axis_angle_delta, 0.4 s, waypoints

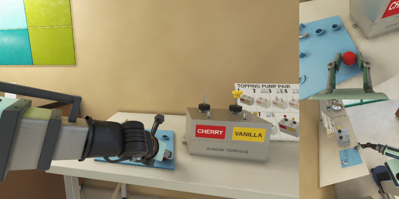R 482 498 814, 28 76 -59, 94 -35 0, 45. Base. Camera 507 38 1100, -16 97 -19, 99 16 1

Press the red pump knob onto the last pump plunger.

position: -0.1 -0.1 0.1; rotation: -0.99 -0.13 -0.11 0.1; gripper: 2.5
base: 0.0 0.0 0.0
